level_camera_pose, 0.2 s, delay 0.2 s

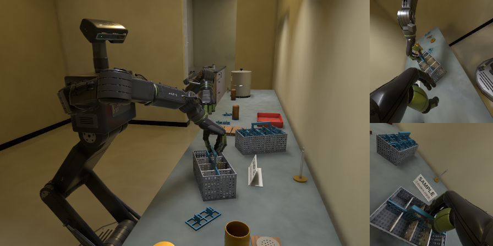R 104 378 890, -2 100 -1, 99 2 10, 7, tips 17 31 125, 25 52 126, 5 54 125, -12 54 120, -27 51 109. L 83 326 1161, -1 100 0, 5 0 100, 24, tips 16 -28 124, 24 -66 126, 6 -66 125, -10 -40 66, -21 -39 60. Base. Camera 530, -1 29 96, 100 3 0
R526595473498600499599502510007t500500500i500500500m500500500r500500500l500500500 L521582540499600500505500600024t500500500i500500500m500500500r500500500l500500500 B500500500

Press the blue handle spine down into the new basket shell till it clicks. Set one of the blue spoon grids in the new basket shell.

R526598473498600499599502510000t502524491i495484492m500496498r500497499 L521581540499600500505500600024i499499499
